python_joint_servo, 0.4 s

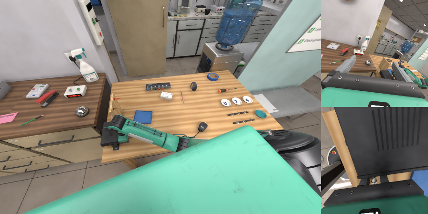R joints 23 -4 -53 91 18 -107 156, 444 91 835, 0 1 -100, 99 -17 0, 25. L joints -17 38 70 107 -62 83 -37, 363 614 1222, 84 -54 -7, -52 -83 21, 110. Torso joints 748. Base. Head -20 53. Camera 122 -22 1531, 57 -21 -80, -34 -94 0
right.servo_j([0.410, -0.065, -0.920, 1.594, 0.308, -1.876, 2.728])
right.gripper.move(0.025)
left.servo_j([-0.299, 0.655, 1.216, 1.859, -1.090, 1.452, -0.645])
left.gripper.move(0.110)
torso.move(0.748)
base.move(0.000, 0.000, 0.000)
head.move(-0.349, 0.921)

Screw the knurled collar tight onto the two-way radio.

right.servo_j([0.426, -0.061, -0.908, 1.672, 0.333, -1.926, 2.747])
right.gripper.move(0.028)
left.servo_j([-0.299, 0.655, 1.217, 1.860, -1.090, 1.452, -0.643])
